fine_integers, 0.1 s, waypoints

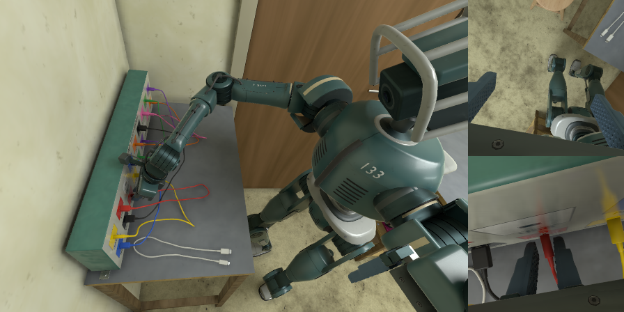R 627 -204 65, 47 -12 -88, -25 -97 0, 19. L 340 280 445, 0 0 -100, 0 -100 0, 110. Base. Camera 560 211 740, -33 -55 -76, -93 34 15
62679,-20422,6534,29592,-3790,7617,1880,33959,27954,44471,31409,18,15,11000,0,0,0

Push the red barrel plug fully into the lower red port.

62626,-20371,6628,29567,-3925,7616,0,33948,27902,44486,31408,18,14,11000,20,-8,4
